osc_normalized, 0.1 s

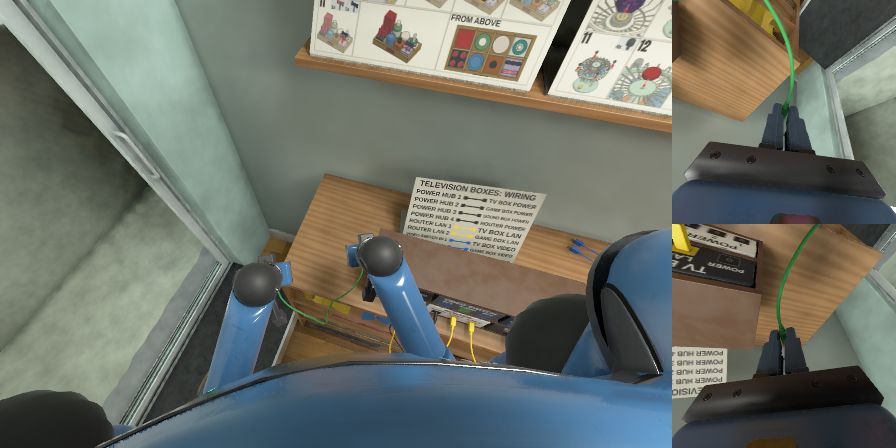R 396 -130 221, 47 0 -88, 3 100 1, 10. L 379 95 224, 46 0 -89, 1 100 0, 10. Base. Camera 97 -12 873, 52 -9 -85, -17 -99 0

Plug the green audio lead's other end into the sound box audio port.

[-0.006, -0.003, 0.003, 0.000, 0.000, 0.000, 1.00, -0.004, -0.002, 0.001, 0.000, 0.000, 0.000, 1.00, 0.000, 0.000, 0.000]
